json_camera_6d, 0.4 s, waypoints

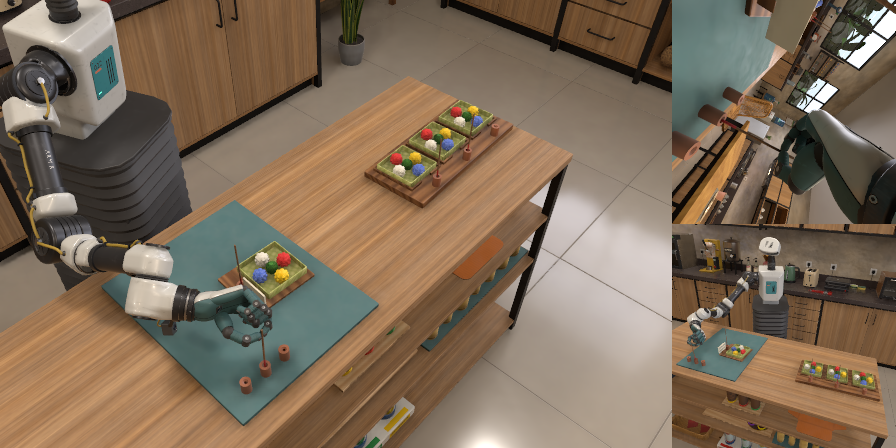R -127 204 1146, 74 60 -30, 66 -54 53, 0, tips 18 38 106, 19 52 108, 6 43 74, -10 40 66, -21 39 60. Base. Camera 1095, 0 -71 -71
{"arm": {"position": [-0.127, 0.204, 1.146], "rotation": [-0.154, 0.590, 0.792, 0.657, -0.538, 0.529], "gripper": 0.000, "thumb": [0.018, 0.038, 0.106], "index": [0.019, 0.052, 0.108], "middle": [0.006, 0.043, 0.074], "ring": [-0.010, 0.040, 0.066], "little": [-0.021, 0.039, 0.060]}, "base": [0.000, 0.000, 0.000]}

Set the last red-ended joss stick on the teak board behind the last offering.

{"arm": {"position": [-0.127, 0.185, 1.127], "rotation": [-0.145, 0.594, 0.792, 0.664, -0.534, 0.523], "gripper": 0.001, "thumb": [0.018, 0.041, 0.105], "index": [0.019, 0.048, 0.106], "middle": [0.006, 0.044, 0.068], "ring": [-0.010, 0.040, 0.061], "little": [-0.020, 0.040, 0.054]}, "base": [0.000, 0.001, 0.000]}
